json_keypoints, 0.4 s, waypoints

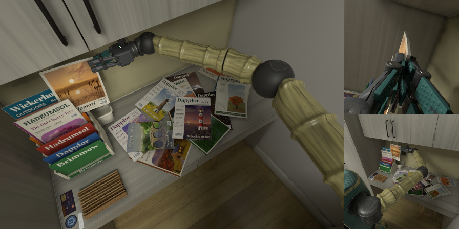R 977 108 456, -4 100 1, 100 4 -4, 4. Base. Camera 340 66 909, 52 -20 -83, -46 -89 -7
{"arm": {"points": [982.2, -11.5, 455.0, 965.1, 107.9, 456.7, 988.6, 108.9, 455.7]}, "base": [0.0, 0.0, 0.000]}

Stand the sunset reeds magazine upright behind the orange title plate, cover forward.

{"arm": {"points": [971.9, 106.9, 463.5, 957.1, 225.9, 474.4, 977.1, 226.8, 473.5]}}
